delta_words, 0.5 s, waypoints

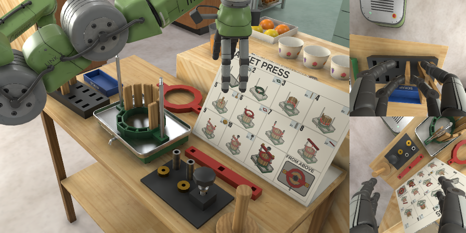R 123 384 722, 0 100 0, -4 0 100, 126, tips 18 -74 147, 18 74 147, -18 74 147, -18 -74 147. L -404 611 1102, 0 100 0, -73 0 68, 53, tips 18 34 147, 18 -34 147, -18 -12 148, -18 11 148. Base. Camera 728, 0 58 81, 100 -1 0

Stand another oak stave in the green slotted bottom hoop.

R near 1m500500500 L left 1 up 57 away 1 tipaway 0 open 1i500499500m500518492r500482492 B501501500
